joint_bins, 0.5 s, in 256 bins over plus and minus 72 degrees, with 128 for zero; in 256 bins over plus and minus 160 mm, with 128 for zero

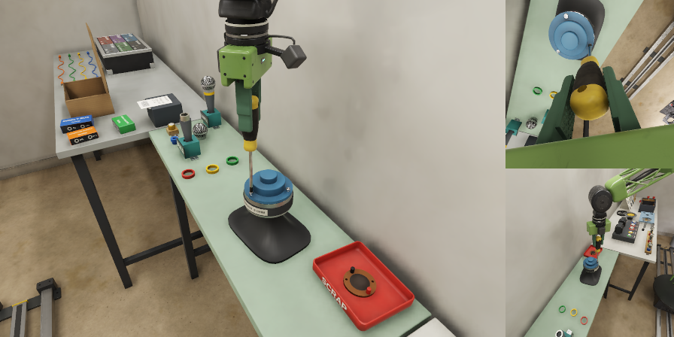R joints 5 38 76 0 65 -99, 958 -82 279, 0 0 -100, -100 -7 0, 33. Torso joints 578. Base. Camera 504 -286 530, 75 33 -57, 39 -92 -2

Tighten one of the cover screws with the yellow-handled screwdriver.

128 128 128 128 128 205 0 128 128 128 128
